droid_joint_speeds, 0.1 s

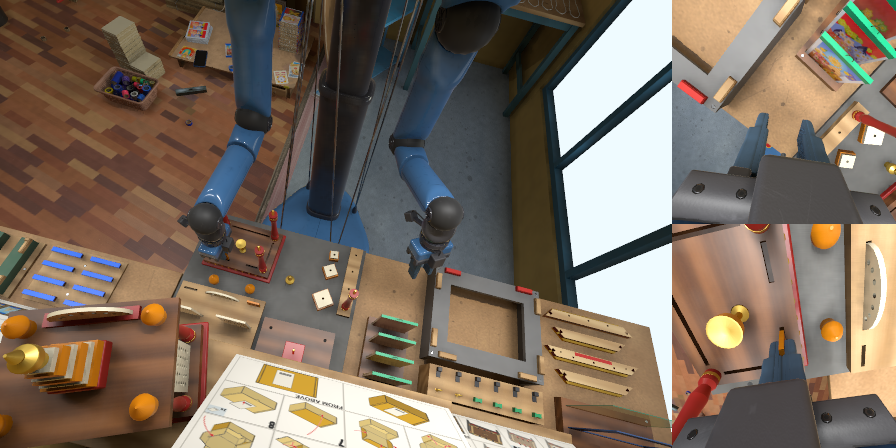R joints 2 2 92 0 -94 -90, 452 -226 862, 0 0 -100, 100 -3 0, 4. L joints 16 -8 127 -4 -105 13, 403 323 999, 22 13 -97, 50 -86 0, 35. Torso joints 794. Base. Camera 764 65 1822, -47 1 -89, -22 97 13

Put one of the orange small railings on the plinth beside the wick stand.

[0.00, 0.00, -0.04, 0.00, 0.03, -0.04, 1.00, 0.00, 0.00, 0.00, 0.00, 0.00, 0.00, 0.63, 0.000, 0.000, 0.000, 0.00]
